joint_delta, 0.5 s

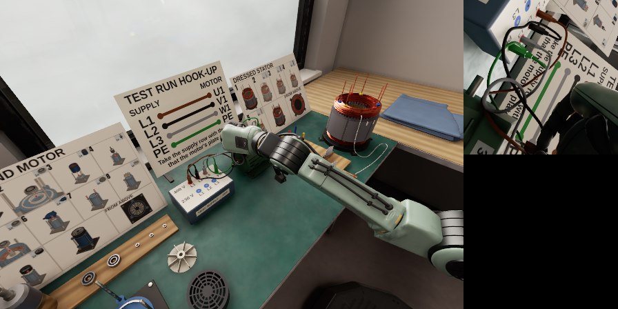R joints -17 4 106 -37 -40 -48, 704 54 974, 69 -68 -24, 69 72 -4, 0, tips 23 42 128, 25 66 131, 8 53 79, -14 50 70. Torso joints 656. Camera 272 431 1362, 60 -47 -65, -66 -75 -7

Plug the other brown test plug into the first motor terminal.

R501492478476532527500t500503499i501497498m500500500r500500501
